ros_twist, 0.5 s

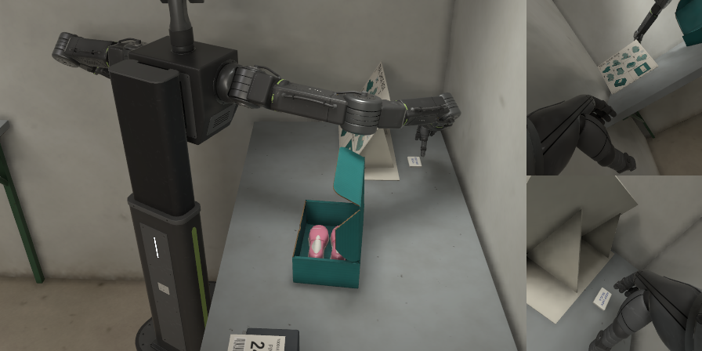R 449 -560 113, -4 12 -99, 87 50 2, 81, tips 12 -10 103, 18 87 105, 4 89 105, -10 89 103, -23 88 86. L 303 221 68, 11 -44 -89, -58 70 -42, 66, tips 12 0 105, 18 -78 106, 3 -78 106, -10 -79 102, -24 -80 90. Base. Camera -1064 -1092 990, 68 51 -53, 58 -82 -5

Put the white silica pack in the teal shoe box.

right_twist: {linear: {x: 0.116, y: 0.065, z: -0.120}, angular: {x: 0.00, y: 0.00, z: 0.00}}
right_gripper: {position: 0.081}
right_thumb: {thumb_x: 0.000, thumb_y: 0.000, thumb_z: 0.000}
right_index: {index_x: 0.000, index_y: 0.000, index_z: 0.000}
right_middle: {middle_x: 0.000, middle_y: 0.000, middle_z: 0.000}
right_ring: {ring_x: 0.000, ring_y: 0.000, ring_z: 0.000}
right_little: {little_x: 0.000, little_y: 0.000, little_z: 0.000}
left_twist: {linear: {x: 0.000, y: 0.000, z: 0.000}, angular: {x: 0.00, y: 0.00, z: 0.00}}
left_gripper: {position: 0.067}
left_thumb: {thumb_x: 0.000, thumb_y: 0.000, thumb_z: 0.000}
left_index: {index_x: 0.000, index_y: 0.000, index_z: 0.000}
left_middle: {middle_x: 0.000, middle_y: 0.000, middle_z: 0.000}
left_ring: {ring_x: 0.000, ring_y: 0.000, ring_z: 0.000}
left_little: {little_x: 0.000, little_y: 0.000, little_z: 0.000}
cmd_vel: {linear: {x: 0.000, y: 0.000}, angular: {z: 0.000}}
